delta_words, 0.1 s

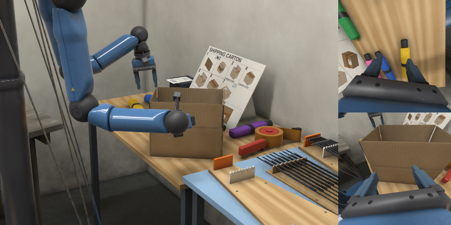R 24 665 1720, 0 39 92, 99 -15 6, 94. L -95 670 2204, 14 99 3, -99 14 2, 64. Base. Camera 821, 0 34 94, 100 0 0

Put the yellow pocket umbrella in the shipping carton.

R right 0 L left 30 down 27 away 39 tipnear 2 ccw 12 tipleft 5 B500500500
